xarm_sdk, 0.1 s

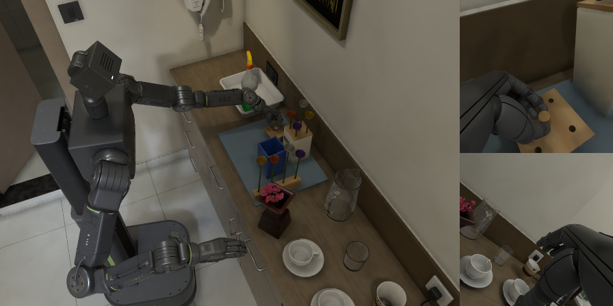R 389 -428 294, 53 5 -85, 84 8 53, 81, tips 13 -10 103, 18 89 104, 3 90 105, -11 90 102, -24 88 86. L 707 259 62, 11 -49 -87, -98 -22 0, 10, tips 12 -26 105, 21 -49 106, 5 -50 104, -8 -34 49, -18 -34 44. Base. Camera 347 -972 1394, 7 64 -76, 99 -16 -4
right.set_servo_cartesian([389.4, -428.3, 294.5, 148.0, -0.1, 95.3])
right.set_gripper_position(850)
right.move_thumb(12.5, -10.4, 103.3)
right.move_index(17.7, 89.0, 104.3)
right.move_middle(3.3, 89.6, 105.3)
right.move_ring(-10.6, 89.9, 102.2)
right.move_little(-23.6, 87.9, 85.7)
left.set_servo_cartesian([706.7, 259.3, 62.2, -179.9, -29.9, -77.5])
left.set_gripper_position(110)
left.move_thumb(12.0, -26.2, 104.5)
left.move_index(20.9, -48.7, 105.6)
left.move_middle(5.0, -49.9, 103.8)
left.move_ring(-8.1, -34.0, 49.2)
left.move_little(-18.0, -33.9, 44.5)
base.move(0.0, 0.0, 0.0)

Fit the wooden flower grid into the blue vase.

right.set_servo_cartesian([389.2, -428.0, 294.8, 147.9, -0.1, 95.3])
left.set_servo_cartesian([702.8, 257.4, 100.7, -179.8, -29.9, -77.8])
left.set_gripper_position(0)
left.move_thumb(15.1, -33.3, 102.5)
left.move_index(18.9, -42.9, 103.7)
left.move_middle(4.9, -49.4, 103.9)
left.move_ring(-8.2, -34.5, 48.7)
left.move_little(-17.7, -34.1, 44.2)
base.move(0.0, -0.2, 0.0)
